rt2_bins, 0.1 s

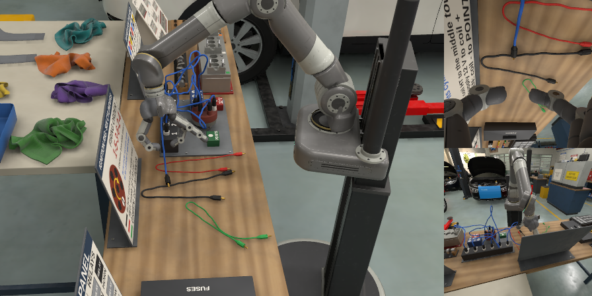R 569 169 146, -22 23 -95, -90 -42 11, 32, tips 0 -29 158, 30 122 159, 0 26 160, -30 124 157. Base. Camera 198 1501 1171, 11 -79 -60, -99 -17 3

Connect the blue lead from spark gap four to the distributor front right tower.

0 128 129 116 131 130 124 202 128 128 128 128 128 128 128 128 128 128 128 128 128 128 128
